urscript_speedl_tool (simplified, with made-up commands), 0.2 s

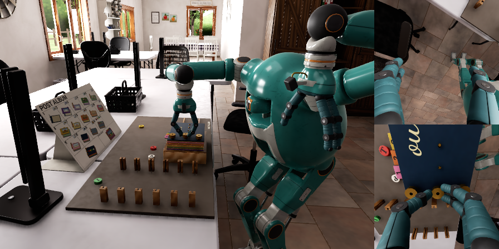R -3 397 954, 3 100 -1, 100 -3 -5, 15, tips 0 -16 145, 12 16 146, -12 16 146. L 282 222 555, 0 100 0, -35 0 94, 126, tips 0 75 145, 12 -74 147, -12 -74 147. Base. Camera 1275, 0 35 94, 100 -1 0

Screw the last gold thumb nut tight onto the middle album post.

right: speedl(in_tool([0.003, 0.005, 0.001, 0.01, -0.05, 2.12]), a=5)
right: rq_move(255)
right: set_thumb([0.000, 0.000, 0.000])
right: set_index([0.000, 0.000, 0.000])
right: set_middle([0.000, 0.000, 0.000])
left: speedl(in_tool([0.000, 0.000, 0.000, 0.00, 0.00, 0.00]), a=5)
left: rq_move(0)
left: set_thumb([0.000, 0.000, 0.000])
left: set_index([0.000, 0.000, 0.000])
left: set_middle([0.000, 0.000, 0.000])
set_base([0.000, 0.000, 0.00])
